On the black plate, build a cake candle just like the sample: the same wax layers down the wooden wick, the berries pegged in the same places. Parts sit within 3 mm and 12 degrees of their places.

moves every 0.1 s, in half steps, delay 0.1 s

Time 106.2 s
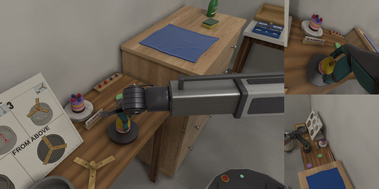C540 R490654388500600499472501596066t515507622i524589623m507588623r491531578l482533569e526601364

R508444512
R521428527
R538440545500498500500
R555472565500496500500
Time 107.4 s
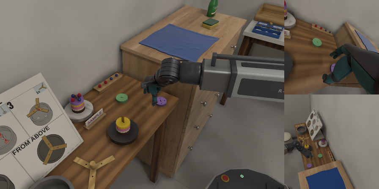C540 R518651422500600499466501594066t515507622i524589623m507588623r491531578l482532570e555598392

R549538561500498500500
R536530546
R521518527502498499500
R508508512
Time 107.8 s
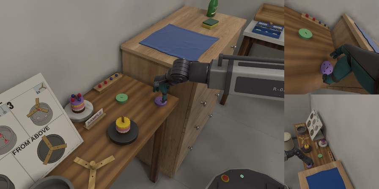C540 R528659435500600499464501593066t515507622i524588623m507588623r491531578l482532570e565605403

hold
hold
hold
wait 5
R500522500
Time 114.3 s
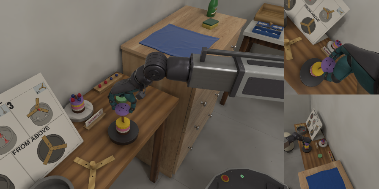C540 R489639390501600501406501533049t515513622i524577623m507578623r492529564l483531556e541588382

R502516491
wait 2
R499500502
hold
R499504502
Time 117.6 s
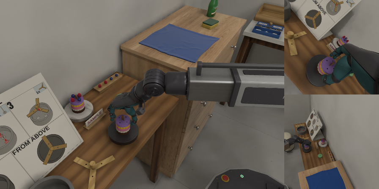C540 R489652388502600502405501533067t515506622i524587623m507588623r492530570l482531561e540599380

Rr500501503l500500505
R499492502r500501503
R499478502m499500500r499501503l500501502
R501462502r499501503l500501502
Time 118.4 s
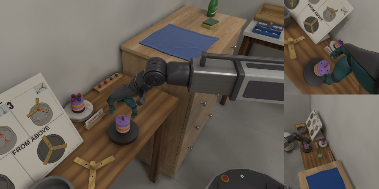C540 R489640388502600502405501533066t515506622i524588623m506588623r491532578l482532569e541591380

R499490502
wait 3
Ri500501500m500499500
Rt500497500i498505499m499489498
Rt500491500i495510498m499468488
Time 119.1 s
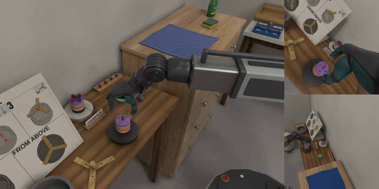C540 R489638388502600502405501533067t515506622i524588623m506588623r491531579l482532570e540588380

Rt500486500i494513497m500457474
Rt500487500i494510497m501466471
Rt500492499m501483482
Rm501494492
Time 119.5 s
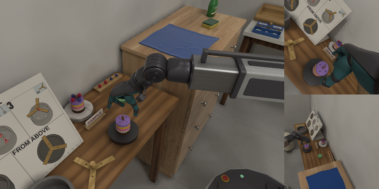C540 R489638388502600502405501533064t515493623i517601620m505545600r491531579l482532570e540588380

Rm500496493
Ri500501500
R498500513t500504500i500497501
R492500536500502500500t500507500i500494502
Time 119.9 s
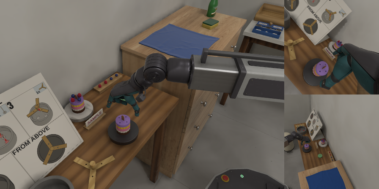C540 R489638388502600502405501533065t515490622i516603619m506537588r491531579l482532570e540588380

R486502560500506500500t500510500i500491502
R481504583498510501500t500511500i500490502
R478508596498512501500t500511500i500491502
R477514600501512502500t500511500i500495501
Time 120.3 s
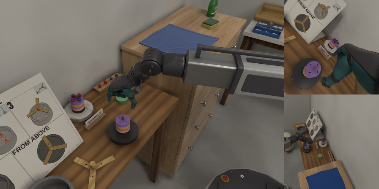C540 R486639400502600501407501536049t515501622i516593621m506537587r491531579l482532570e537588389

R479520598501512502500t500510500i500495501
R478524596501512502500t500507500i499493501
R478526596501512502500t500505500i499490501
R479526598502512499500t500504500i500489500
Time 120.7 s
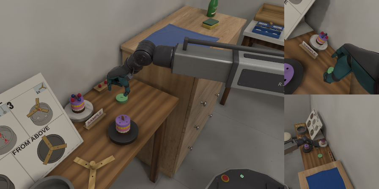C540 R481643421501600500411501545033t515513622i516586623m506537587r491531579l482532570e531592406

R478528596502512499500t500504500i500491500
R478528594501512502500t500505500i500493500
R480526594501512502500t500506500i500494500
R479528598501512502500t500506500
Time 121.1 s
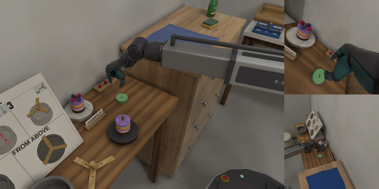C540 R476649443501600500415501553022t515518622i515574623m506537587r491531579l482532570e524597422

R478528596501512502500t500498500i500495500r500500499
R479526592501510502500t500504499i500492499m501499497r500499497l501500499
R483520576502508501500t500502500i500501500m501500500r500500499l501500501
R488516558502508499500t500504500
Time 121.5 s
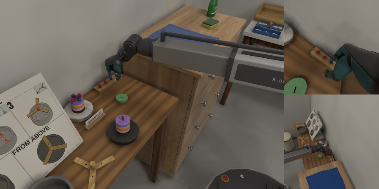C540 R472655464500600499420501560015t515522622i515566623m506536586r491531578l482532570e518602440

R492510536m500500501
hold
R501500502
hold
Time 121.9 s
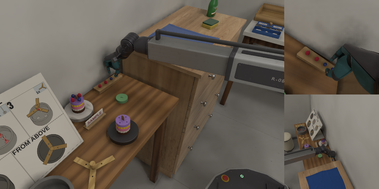C540 R470657472501600500422501562013t515525622i515570623m507536587r491532578l482532570e515605446

hold
hold
hold
R500500500
hold
hold
R500500500
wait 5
R492510500
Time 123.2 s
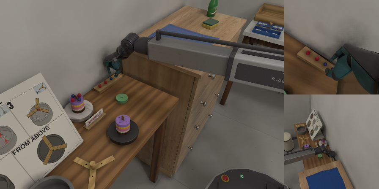C540 R470657472501600500422500562013t515525622i515570623m507536587r491532578l482532570e515605446

R486522502
R488526503
R496524501
R500518500
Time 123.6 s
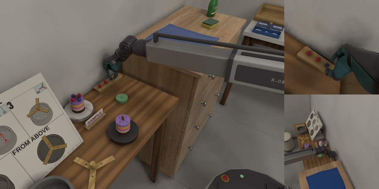C540 R468661472501600500422501562013t515525622i515570623m507536587r491532578l482532570e513608446

R500514500
hold
hold
hold
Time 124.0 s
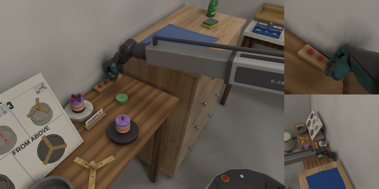C540 R468664472501600500422500562013t515525622i515570623m507536587r491532578l482532570e513611446

Rt500504500i500496500
Rt500507500i500493499
Rt500510500i501490499
Rt500501500i500499500
Rt500502499i500498500m500499497r500499497l501500498
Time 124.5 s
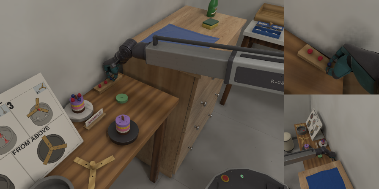C540 R468664472501600500422500562003t515532622i516563622m507536587r491532578l482532570e513611446

Rt500499500i500502500m499500500r500500499l500501501
Rt500499500i500498500m500500501l500501501
Ri501495499r500500501
Rt500504499m500500499r500499499l501500500
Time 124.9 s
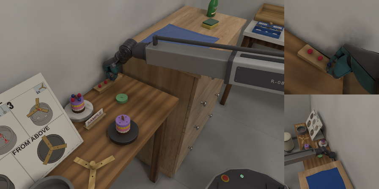C540 R468664472501600500422500562002t515532622i516563622m506536586r491532578l482532570e513611446

Rt500501500i500499500m500501500r500499500l500500501
Ri500501500
Rt500504499i500497499m500499498r500500497l501500499
Rm500498496r500499496l501500497
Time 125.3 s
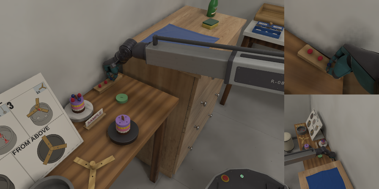C540 R468664472501600500422500562001t515532622i516561622m506537586r491531578l481532570e513611446

Rt500505499m500498496r500499496l502499496
Rm500498496r500499496l501499496
Rt501504499m500499496r500499496
Rr500499496
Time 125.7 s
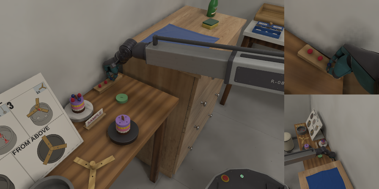C540 R468664472501600500422500562000t515533622i516560622m506534582r491530575l483531566e513611446

R500494500r500500497l501500499
R500484500
R499470502
R499454502
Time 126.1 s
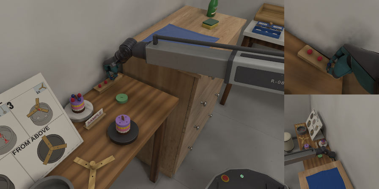C540 R468663472501600500422500562000t515534622i516560622m506534579r492530572l483531564e513609446

R501436498
R503416489500496500500
R507418469500488500500
R513440438498478501500
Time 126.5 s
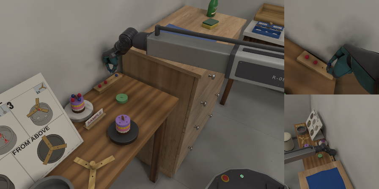C540 R468649471500600500421500561000t515534622i516560622m506534579r492530571l483531563e514597445

R519462415498470501500
R520480406500466500500
R520494405500466500500
R521500402498466501500
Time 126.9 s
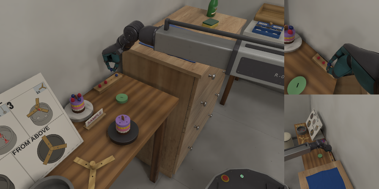C540 R472639454500600500410500544000t515534622i516560622m506534579r492530571l483531563e521589435

R521502402498466499500
R521502400499464498500
R521502402499464498500
R521502402498464499500
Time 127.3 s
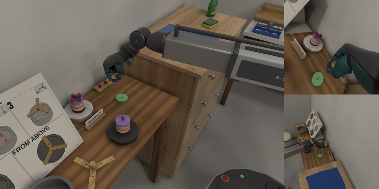C540 R477639432500600501402500519000t515534622i516560622m506534579r492530571l483531563e528589421

R521502402498464501500
R522502404498464501500
R522502404498466499500
R520502406498466499500
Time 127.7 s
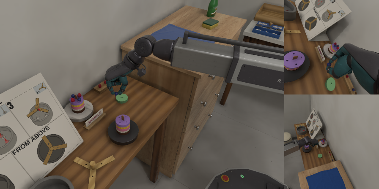C540 R482639411500600501400500492000t515534622i516560622m506534579r492530571l483531563e533589409

R516502420498470499500
R514502440498478499500
R508502462498486501500
hold
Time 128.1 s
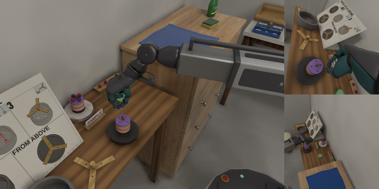C540 R486639393500600501404500471000t515534622i516560622m506534579r492530571l483531563e535589399

hold
hold
hold
hold
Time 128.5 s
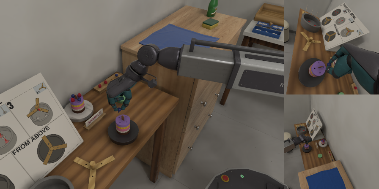C540 R486639391500600500405500469000t515534622i516560622m506534579r492530571l483531563e536589398

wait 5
R499504502502500493500
R498506501502500487500
R496506499504500484500
R496508499504500484500
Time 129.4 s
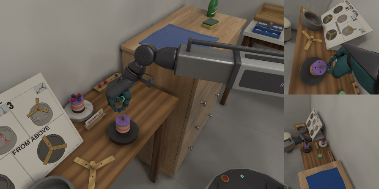C540 R486640391506600502405506469000t515534622i516560622m506534579r492530571l483531563e533588397

R496512499504500486500
R498516501505500488500
R498522501502500491500
R501522502
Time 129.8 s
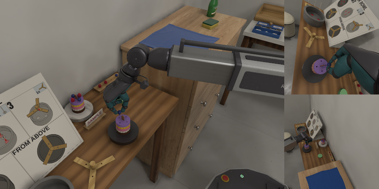C540 R486643391516599505406517469000t515534622i516560622m506534579r492530571l483531563e527589396

R501514502
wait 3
R499500502
hold
R499500502
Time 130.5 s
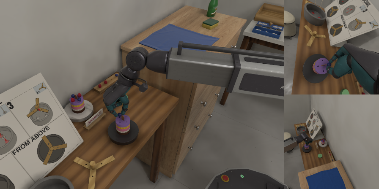C540 R486646391517598505407517469000t515534622i516560622m506534579r492530571l483531563e527591396

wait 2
R498500501
R496502501
R497504503
R499506502
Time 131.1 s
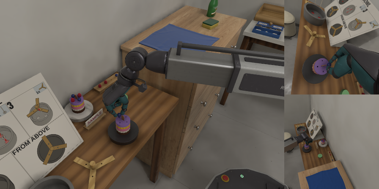C540 R485646391517598505407517469000t515534622i516560622m506534579r492530571l483531563e526591396

R501506502
R501506502
hold
hold
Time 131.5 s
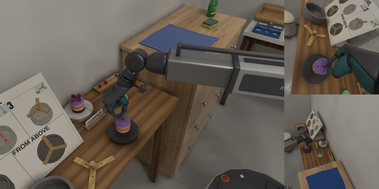C540 R485647391517598505407517469000t515534622i516560622m506534579r492530571l483531563e526592396

hold
R501504502
R501508502
hold
hold
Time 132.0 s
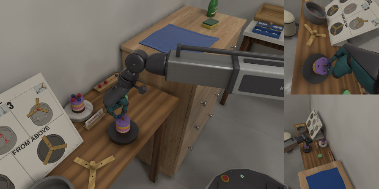C540 R485648391517598505407517469000t515534622i516560622m506534579r492530571l483531563e526593396

hold
Rt500502499i500498500
R500498500t499500500i500499500r500501500
Rt500499500i500501500r500501500
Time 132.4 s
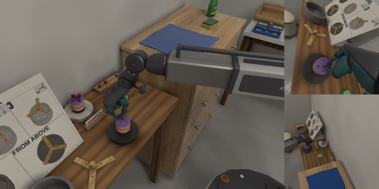C540 R485648391517598505407517469000t515534622i516560622m506534579r492530571l483531563e526593396

R499498502r500499500
R499496502t501499500i500501500r500499500
Rt500498500i500502500
R501496502t500497500i500503500r500500499
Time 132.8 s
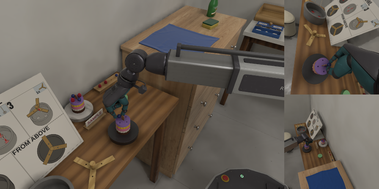C540 R485648391517598505407517469001t515532622i516561622m506534579r492530572l483531564e526593396

R501496502t500495500i500505500m500501503r500501502l500500502
Rt500495500i499506500m500502505r500501503l499501504
Ri499505500m500502506
Rr499501503l500501504
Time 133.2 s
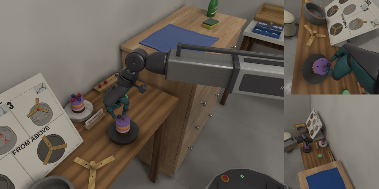C540 R485647391517598505407517469009t515527622i515567623m506535583r492530575l482531566e526592396

hold
R499496502m500500501r500501502l500501502
R499476504m500500501r500500501l500501502
R497456509501504502500
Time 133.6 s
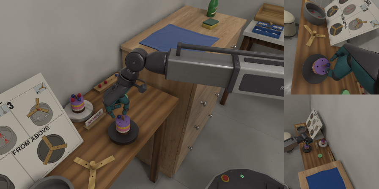C540 R485646391517598505407517469012t515526622i515569623m506536586r491532578l482532569e526592396

R485458536501516504500
R475474564501526504500
R469490578502532506500
R467504580502534506500
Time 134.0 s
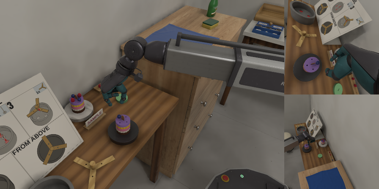C540 R481639400515599503403515483012t515526622i515569623m506536586r491531578l482532570e525586400

R468514582502536506500
R468522582502536508500
R468528582502536508500
R467532580502536508500
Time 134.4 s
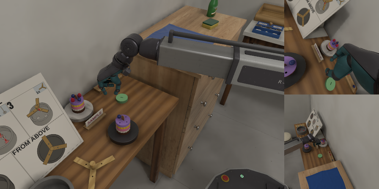C540 R474642418511599500401511509012t515526622i515569623m506536587r491531578l482532570e521588411

R467532580502534508500
R467532580502534508500
R470534582504536505500
R470534582504536505500
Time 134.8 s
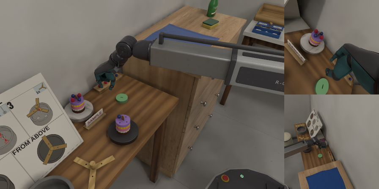C540 R467649436506600499407506535012t515526622i515569623m506536587r491531578l482532570e515595420

R469532578502534508500
R470530574502532508500
R476524559504526505500
R483516541503518503500
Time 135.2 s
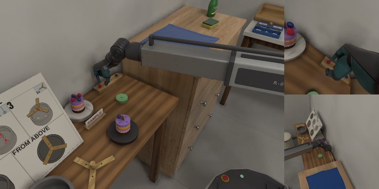C540 R460656452501600499418502557012t515526622i515569623m506536587r491531578l482532570e508602430

R492510521502510501500
hold
hold
hold
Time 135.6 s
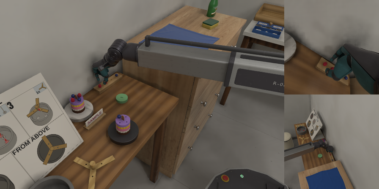C540 R458657456501600500422500562012t515526622i515569623m506536587r491531578l482532570e505605432

hold
hold
R500500500
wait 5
R492510500
R484520503
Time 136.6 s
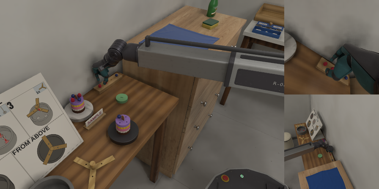C540 R458658456500600500422500562012t515526622i515569623m506536587r491531578l482532570e505605432

R486524502
R494522502
R500520500
R502514499
